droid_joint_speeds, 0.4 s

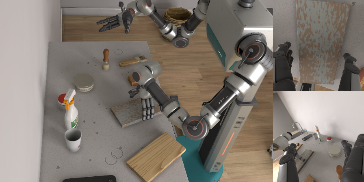R joints 9 17 11 124 81 -69 68, 584 -224 275, 58 81 -7, 77 -57 -27, 126, tips 0 -76 145, 23 102 130, 0 74 147, -23 102 130. L joints 38 23 -52 103 -143 105 -15, 479 103 36, 13 5 -99, 35 -94 0, 126, tips 0 81 141, 23 -81 143, 0 -81 143, -23 -81 143. Torso joints 858. Base. Camera 782 1153 1193, -18 -70 -69, -98 15 10

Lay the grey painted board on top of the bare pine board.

[0.00, 0.00, 0.00, 0.00, -0.01, 0.00, 0.01, 0.00, 0.000, 0.000, 0.000, 0.000, 0.000, 0.000, 0.000, 0.000, 0.000, 0.000, 0.000, 0.000, 0.02, 0.04, -0.11, -0.05, 0.03, -0.12, 0.04, 0.00, 0.000, 0.008, -0.005, 0.000, -0.001, -0.002, 0.000, -0.001, -0.002, 0.000, -0.001, -0.002, -0.001, 0.000, 0.000, 0.000]
